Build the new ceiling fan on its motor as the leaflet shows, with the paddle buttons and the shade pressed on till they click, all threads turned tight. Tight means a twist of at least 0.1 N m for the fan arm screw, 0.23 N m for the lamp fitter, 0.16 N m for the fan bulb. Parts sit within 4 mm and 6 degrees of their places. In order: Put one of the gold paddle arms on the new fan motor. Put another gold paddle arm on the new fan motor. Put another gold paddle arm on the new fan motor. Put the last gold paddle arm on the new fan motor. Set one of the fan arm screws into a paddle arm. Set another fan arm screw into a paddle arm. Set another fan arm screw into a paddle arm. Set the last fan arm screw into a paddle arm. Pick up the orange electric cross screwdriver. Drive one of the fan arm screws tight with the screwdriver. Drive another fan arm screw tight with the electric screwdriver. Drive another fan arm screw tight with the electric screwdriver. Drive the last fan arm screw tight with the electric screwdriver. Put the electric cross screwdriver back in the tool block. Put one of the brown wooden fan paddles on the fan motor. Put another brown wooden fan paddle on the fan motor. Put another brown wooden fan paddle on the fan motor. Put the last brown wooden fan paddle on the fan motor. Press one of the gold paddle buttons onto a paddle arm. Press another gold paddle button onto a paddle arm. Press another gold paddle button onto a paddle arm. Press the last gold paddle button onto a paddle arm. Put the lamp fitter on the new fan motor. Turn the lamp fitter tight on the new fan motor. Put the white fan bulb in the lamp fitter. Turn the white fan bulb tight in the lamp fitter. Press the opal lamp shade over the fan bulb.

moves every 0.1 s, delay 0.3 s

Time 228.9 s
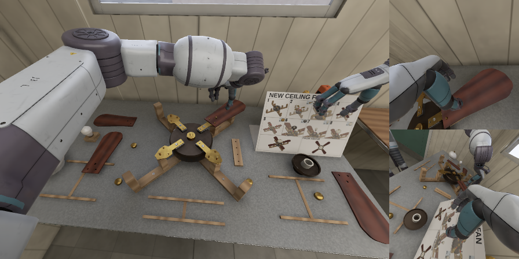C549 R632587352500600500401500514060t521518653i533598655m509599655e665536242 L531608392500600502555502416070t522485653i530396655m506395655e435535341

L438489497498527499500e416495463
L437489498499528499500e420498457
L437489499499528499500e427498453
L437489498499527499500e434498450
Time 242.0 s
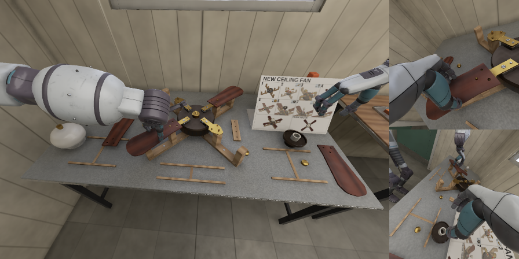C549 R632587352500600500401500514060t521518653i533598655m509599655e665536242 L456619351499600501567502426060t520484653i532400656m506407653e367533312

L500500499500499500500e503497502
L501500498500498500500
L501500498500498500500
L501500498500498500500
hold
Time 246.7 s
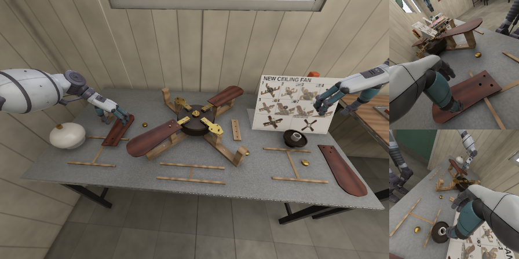C549 R632587352500600500401500514060t521518653i533598655m509599655e665536242 L390639384502600495400503506079t521491653i530393655m506392654e348546291

hold
hold
hold
L499509500500501501500
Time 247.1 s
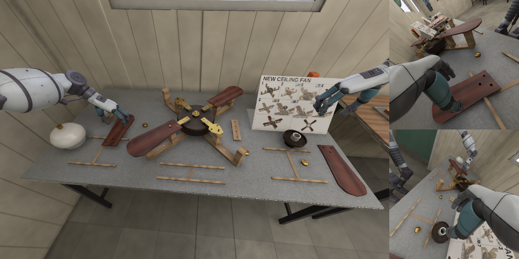C549 R632587352500600500401500514060t521518653i533598655m509599655e665536242 L390639385501600495400502506079t521491653i530393655m506392654e349545292

L498519500499501502500t500496500i500502500m500501500
L498522500t500499500i500501500
L500519501t500497500i500501500
L500514500t500501500
L500509500
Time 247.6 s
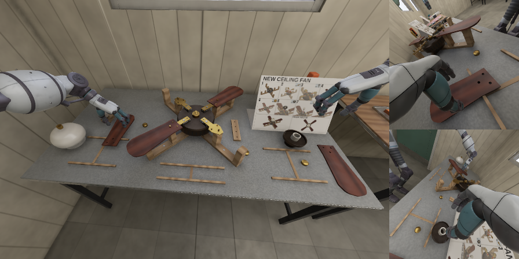C549 R632587352500600500401500514060t521518653i533598655m509599655e665536242 L389643385500600494400500507078t521491653i530393655m506392654e350547293

L500504500
hold
hold
Lt500501500m500500501
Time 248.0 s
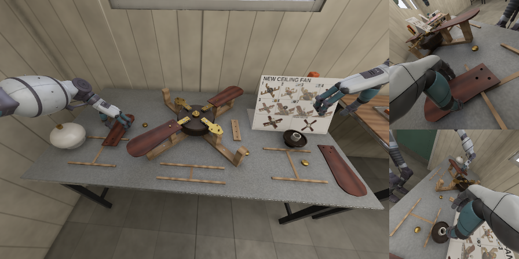C549 R632587352500600500401500514060t521518653i533598655m509599655e665536242 L389649385500600494400500507076t521489653i530394655m506393654e351549295

Lt500502500
hold
Lt500499500i500501500m500502501
Lt500496500i500504500m500505500
hold
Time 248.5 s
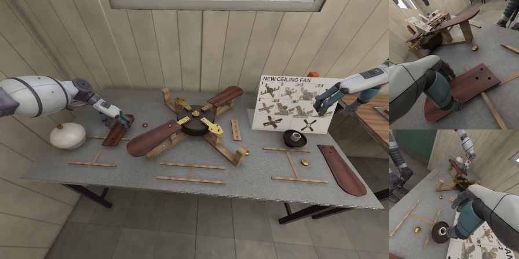C549 R632587352500600500401500514060t521518653i533598655m509599655e665536242 L389648385500600494400500507076t521490653i530394655m506394655e351549295

Lt500495500i500504500m500505500
Li500505500m500501500
Lt500495500
Li500505500
Lt500495500i500505500
Lt500494500i500504500m500502500
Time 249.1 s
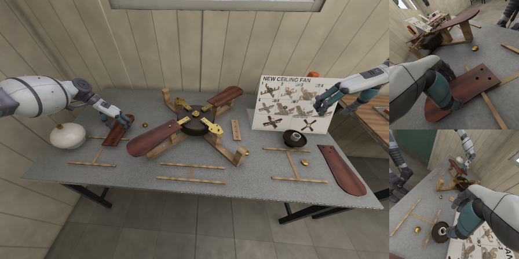C549 R632587352500600500401500514060t521518653i533598655m509599655e665536242 L389648385500600494400500507070t521487653i530400655m506394655e351549295

Lt501482498i500512498m500506499
Lt502469495i500520496m500511498
Lt502465494i500522496m500512498
hold
L499504499500501500500
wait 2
L499504499500500500500
L499503499
hold
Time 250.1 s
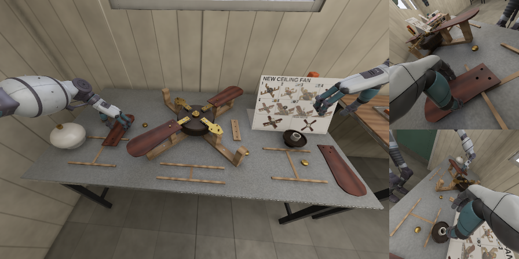C549 R632587352500600500401500514060t521518653i533598655m509599655e665536242 L389648385500600494400500508069t522486653i530401655m506394654e351549295

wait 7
L499502500
hold
hold
hold
hold
hold
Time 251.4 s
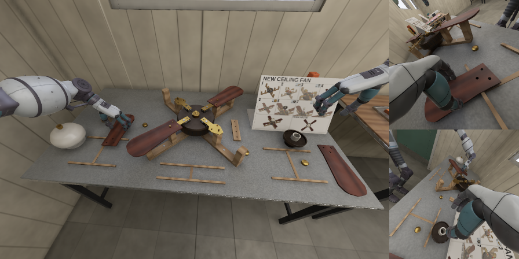C549 R632587352500600500401500514060t521518653i533598655m509599655e665536242 L389648385500600494400500507069t522486653i530401655m506394654e351549295

hold
hold
hold
L500501499
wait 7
L500498500e500496501
L500494500e499494500
L501484501e497493497
L505474504500499500500e497490497
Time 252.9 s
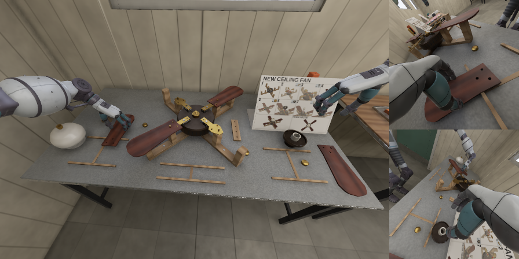C549 R632587352500600500401500514060t521518653i533598655m509599655e665536242 L389648385500600494400500507069t521486653i530401655m506394654e351549294

L518469512500494500500e500489501
L533469522500490500500e505488506
L543472529501487500500e509490512
L548477532501486500500e513492517
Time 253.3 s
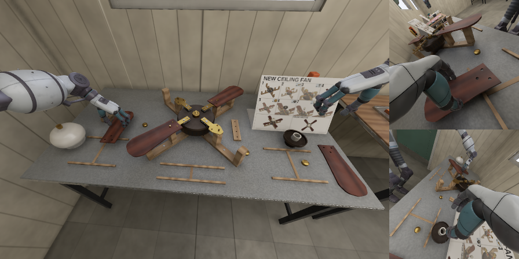C549 R632586352500600500401500514060t521518653i533598655m509599655e665536242 L391640386500600495400500506069t521486653i530401655m506394654e350546293

L550478534501485499500e516490519
L550479533501485500500
L549477533502485500500
L550478533502485500500
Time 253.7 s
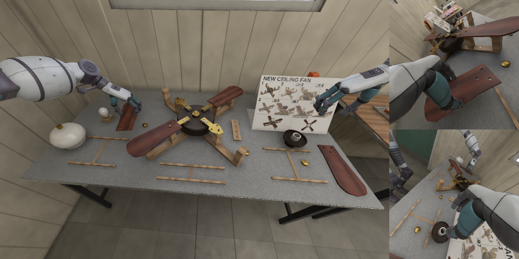C549 R632587352500600500401500514060t521518653i533598655m509599655e665536242 L409629399500600495401500486069t521486653i530401655m506394654e354542299

L550478534502485500500e523486521
L550478534503485500500e526482523
L550478534503484500500e528482523
L550480533502484500500e533482525
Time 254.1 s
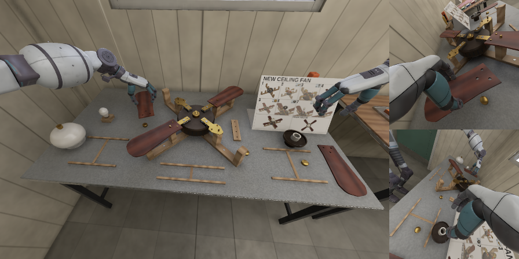C549 R632587352500600500401500514060t521518653i533598655m509599655e665536242 L430620413501600496407500465069t521486653i530401655m506394654e363538308

L547488531502486500500e535484524
L542494529502487501500
L531503521502490501500
L520507514502494500500
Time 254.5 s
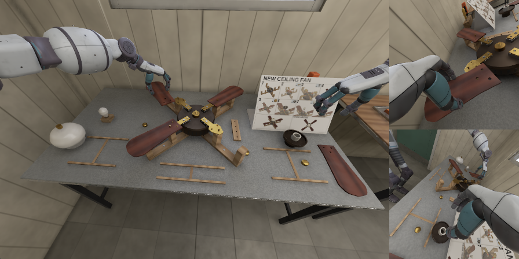C549 R632586352500600500401500514060t521518653i533598655m509599655e665536242 L452612428501600498417500444069t521486653i530401655m506394654e376530319

L508506507
L501502502501499500500
hold
hold
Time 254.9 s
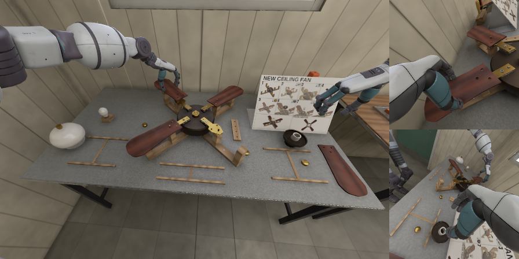C549 R632587352500600500401500514060t521518653i533598655m509599655e665536242 L463613436501600500424500434069t521486653i530401655m506394654e387527326

hold
hold
hold
L500500500
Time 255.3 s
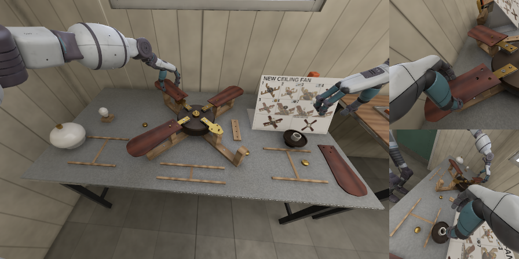C549 R632586352500600500401500514060t521518653i533598655m509599655e665536242 L463613436501600500425501434069t521486653i530401655m506394654e388527327

L500501500
L499504499
L497508499499500500500
L497509500
L499509500
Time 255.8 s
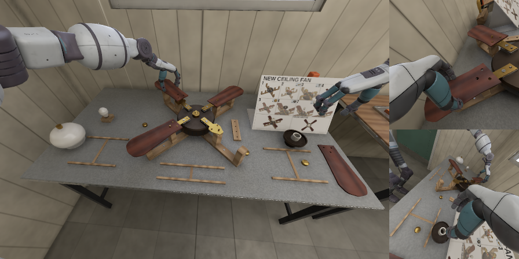C549 R632586352500600500401500514060t521518653i533598655m509599655e665536242 L463613436501600500425501434069t521486653i530401655m506394654e388527327

L500508500
L500508500
L500507500
L500507500
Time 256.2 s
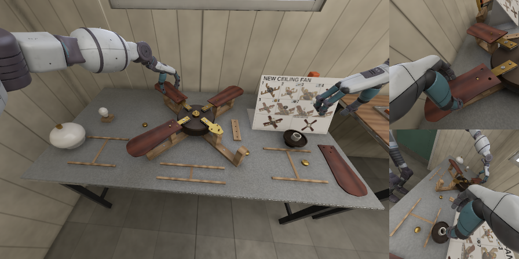C549 R632586352500600500401500514060t521518653i533598655m509599655e665536242 L463617436501600499425500434069t521486653i530401655m506394654e388529327

L500505500
hold
hold
hold
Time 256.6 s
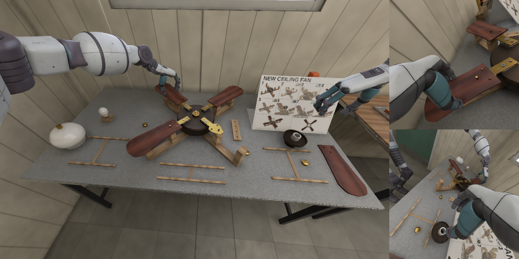C549 R632586352500600500401500514060t521518653i533598655m509599655e665536242 L462620436501600500425500434069t521487653i530401655m506394654e389531327

Rt500499500i500502501
Rt500493501i500509502m500505500
Rt500482501i498520501m499515501
Rt500476499i497522499m498525500
Rt500478498i497520497m497525499
Rt500486498
hold
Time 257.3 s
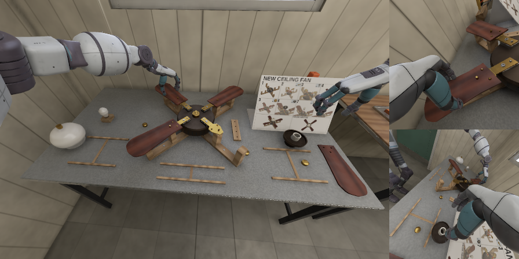C549 R632586352500600500401500514078t521509655i533609657m509605655e665536242 L462620436501600500425500434069t521486653i530401655m506394654e389532327

hold
Ri500501500
R502503499500504500500t500505501i500494501m500496500 Lt502469495i499519497m500511498
R506507497500512500500t500509501i500490501m500493500 Lt501483498i499508499m500506499
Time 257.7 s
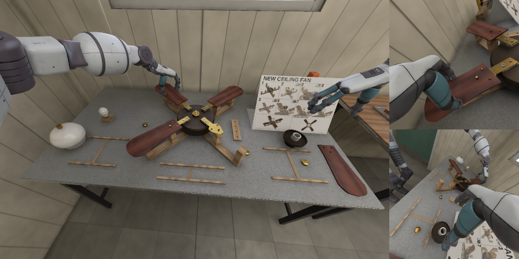C549 R632586352500600500401500514119t521486652i530629654m506630654e665536242 L462620436501600500425500434069t521486653i530401655m506394654e389532327

R511512494500521500500t500511501i500489500m500490500 Lt500499500i499496500m499500500
R515517493500529500500t500511501i500494499m500490500 Lt500505500i500492500m499498500
R517519492501533500500i500494499m500489500 Lt500506500i500491500
R517520491501534500500i500492500m500489500e508499456 Lt500506500i500492500m500498500
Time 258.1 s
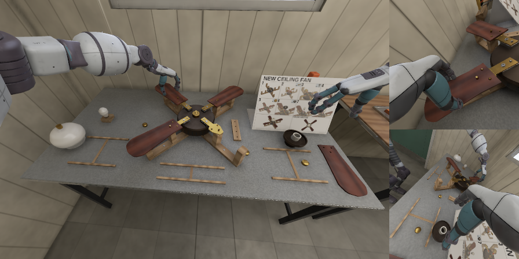C549 R633588351500600500402500522113t521490652i530622656m506626654e666536239 L463620436501600500425500434069t521487653i530401655m506394654e389531327

R517520490501535501500t500502498i500496500m500495500 Lt500505500i500498500e501497500
R516519491502535501500t500505499i500495500m500495500 Lt500504500i500501500
R516519491502535500500t500503500 L499496500
R517523490501534500500t500505500i500497500m500497500 L500491499t501500500
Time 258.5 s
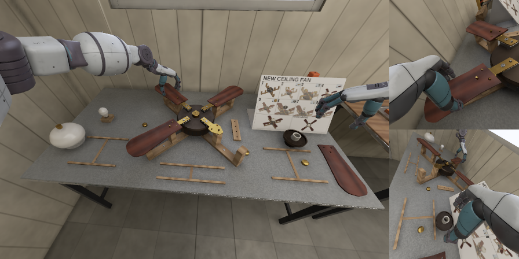C549 R640596348501600499422501563089t521502654i530612655m506612654e669537223 L462620436501600500425500434078t521490653i530392655m505393654e388531327

R517520491501534500500m500499500 L500477496
R517520491502535499500t500509500i500495500m500497500 L499470488t500494500i500503500m500502500e488478491
R516519491502535499500t500501500i500499500m500499500 L497467476t500499500i500501500m500501500
R516520490501534499500i500501500 L495469462t500498500i500501500m500501500
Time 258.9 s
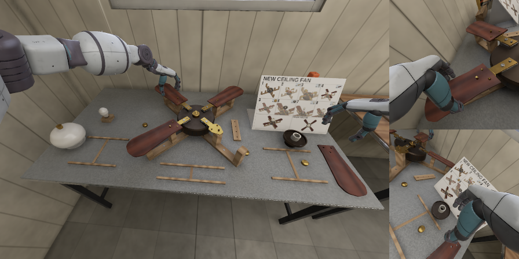C549 R647605344500600499464501593080t521506653i530607655m506607654e671538209 L462619436501600500425500434081t521494653i530392655m506392654e389530327

R516521491501534499500m500501500 L494474453t500501500i500499500m500499500e466471471
R516520492501535499500 L494475450
R517520492501535499500 L495475450499500501500e466486469
R517521492500535499500 L494475450i500499500e466496469
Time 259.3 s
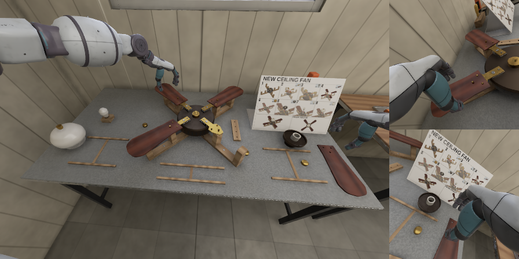C549 R654614340499600500514500599074t521511653i530605655m506606654e670539203 L462606426501600500425501434077t522491653i530394655m506393654e379520320

R516521492500535499500 L494477454e470495470
R516520492500535498500 L495479459e474502474
R516521492499535498500 L497484468e480506480
R516522492499535499500 L497490478e486506486
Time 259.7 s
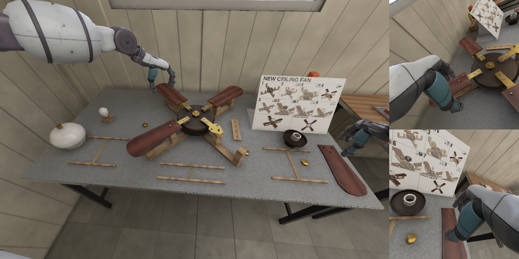C549 R661623336499600501561500579076t521510653i530606655m506606654e670540204 L459594405500600501425501434078t521491653i530393655m506392654e365512307

R517522493499534499500 L499494488
R517521492499534499500 L500498495
R514518493499529499500
R510513495499521499500
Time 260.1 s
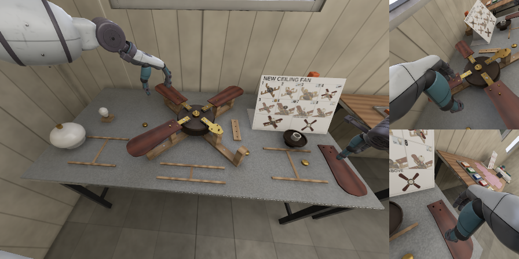C549 R668631332500600501592500538076t521510653i530606655m506606654e670543214 L458587390500600501425501434078t521491653i530393655m506392654e356513297

R505507497499513499500
R502503498
hold
R500500501
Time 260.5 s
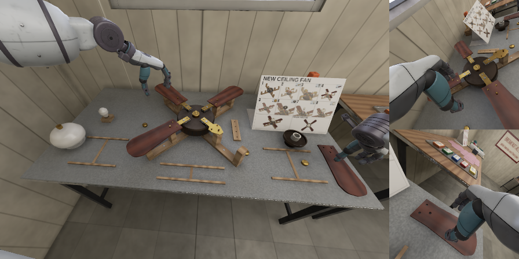C549 R674639329500600500600500498076t521510653i530606655m506606654e669546223 L458587389500600500425500434078t521491653i530393655m506392654e355514296

hold
hold
hold
hold
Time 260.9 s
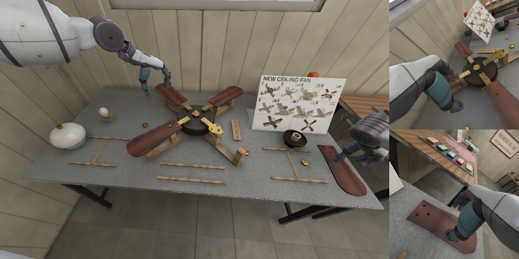C549 R675640329501600500600499493076t521510653i530606655m506606654e669547225 L458587389500600500425500434078t521491653i530393655m506392654e355514297

hold
hold
R500499500
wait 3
R497509499500501500500
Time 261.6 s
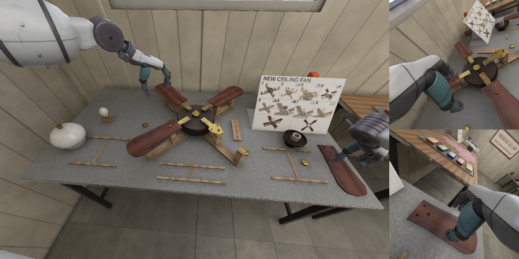C549 R675640329501600500600499493076t521510653i530606655m506606654e669547225 L458587389500600500425500434078t521491653i530393655m506392654e355514297

R494517499
R495520499e499502506
R499518500
R500514500
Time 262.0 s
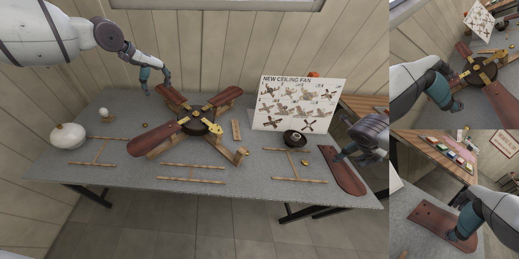C549 R674642329501600500600499492076t521510653i530606655m506606654e669547225 L458587389500600500425500434078t521491653i530393655m506392654e355514297

R500510500
hold
R499503500500500501500 L500500500
hold
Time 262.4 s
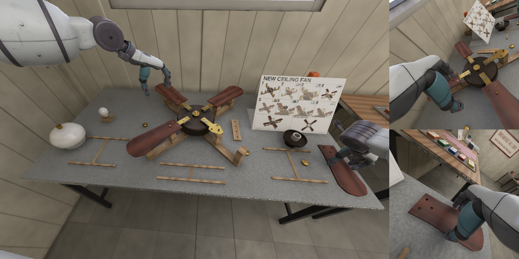C549 R673649329501600500600499492076t521510653i530606655m506606654e668548227 L458587389500600500425500434078t521491653i530393655m506392654e355514296

R500503500
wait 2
Rt500502500i500499500m500499501
Rt500505500i500495500m500495501
hold
Rt500505500i500495500
Rt500504500i500495500m500495500
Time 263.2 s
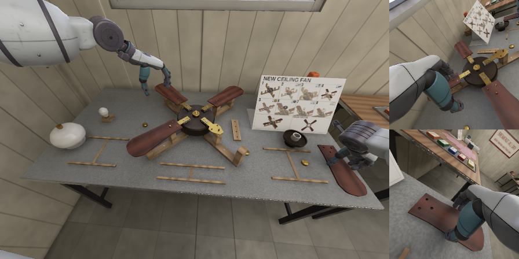C549 R674649329501600499600498492076t521509653i530606655m506606654e668549228 L458587389500600500425500434078t521491653i530393655m506392654e355514297

Rt500499500i500495500
Rt500499500i500495500m500495500
Ri500499500m500495500
Rm500495500
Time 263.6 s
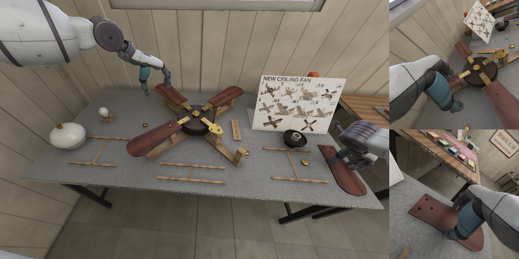C549 R674649329502600499600498492068t521513653i530600655m506605655e668549228 L458587389500600500425500434078t521491653i530393655m506392654e355514297

Ri500501500m500495500
Rm500495500
Rm500495500
Rm500495500
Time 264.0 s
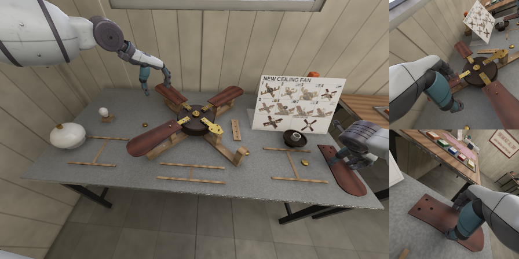C549 R674649329502600500600498492066t521513653i530598655m506599654e668549228 L458587389500600500425500434078t521491653i530393655m506392654e355514297

Rm500495500
Rm500495500
Rm500496500
Rm500496500
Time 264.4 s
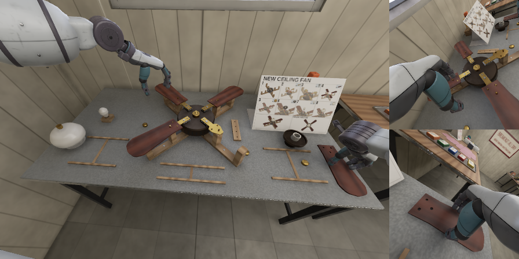C549 R674649329502600500600498492063t521513653i530598655m506594654e668549228 L458587389500600500425500434078t521491653i530393655m506392654e355514297

Rm500496500
Rm500496500
Rm500496500
Rm500496500
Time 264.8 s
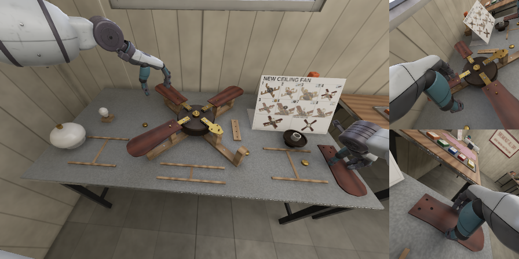C549 R674649329502600500600498492061t521513653i530599655m506589654e668549228 L458587389500600500425500434078t521491653i530393655m506392654e355514297

Rm500496500
Rm500496500
Rm500496500
Rm500496500
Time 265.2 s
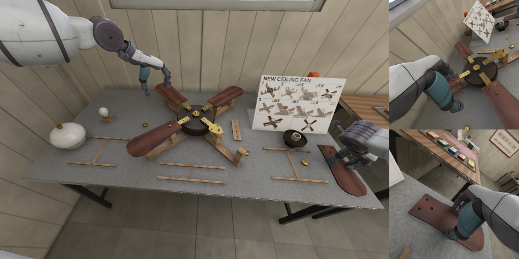C549 R674649329502600500600498492058t521513653i530599655m506584654e668549228 L458587389500600500425500434078t521491653i530393655m506392654e355514297

Rm500496500
Rm500496500
Rm500496500
Rm500496500
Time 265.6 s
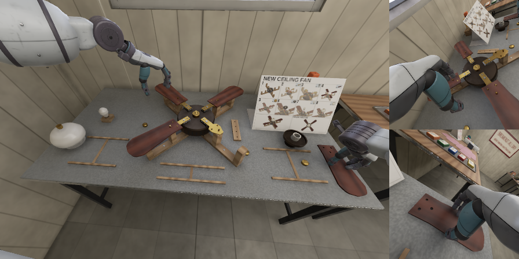C549 R674649329502600500600498492056t521513653i530599655m506579654e668549228 L458587389500600500425500434078t521491653i530393655m506392654e355514297

Rm500496500
Rm500496501
Rm500496501
Rm500496500
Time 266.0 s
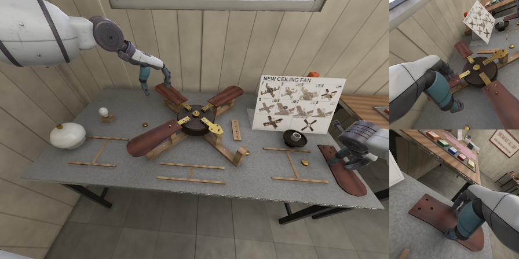C549 R674649329502600500600498492053t521513653i530599655m506574654e668549228 L458587389500600500425500434078t521491653i530393655m506392654e355514297

Rm500495500
Rm500496500
Rm500496501
Rt500511500i500496500m500501500
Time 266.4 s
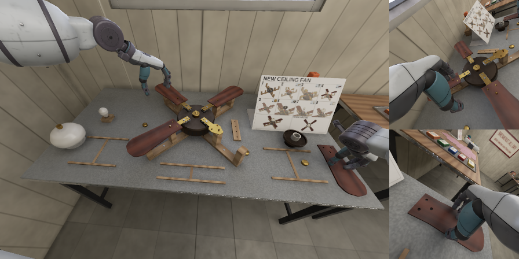C549 R674649329501600500600499492051t521512653i530599655m506569654e668549228 L458587389500600500425500434078t521491653i530393655m506392654e355514297

Ri500495500m500501500
hold
hold
Ri500494499
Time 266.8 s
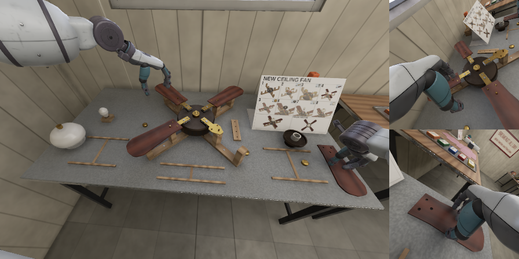C549 R674649329501600500600499492048t521514654i530599655m506566654e668549228 L458587389500600500425500434078t521491653i530393655m506392654e355514297

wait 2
Rt501508499i500495500m500504501
Rt500502500i500499500m500515502
Rt500497500i500505500m500529503
Rt500495500i500506500m500532502
Rt500494499i500506500m500527500
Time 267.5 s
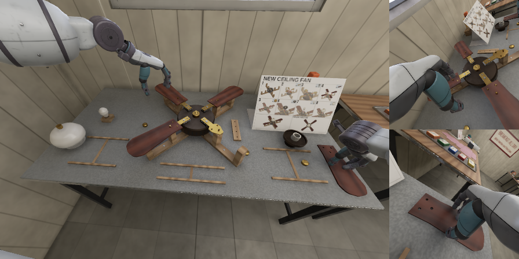C549 R673649329501600500600499492048t521515654i530600655m506568654e668549228 L458587389500600500425500434078t521491653i530393655m506392654e355514297

Rm500521500
Rm499521499
Rm499517499
Rt500500501m499513500
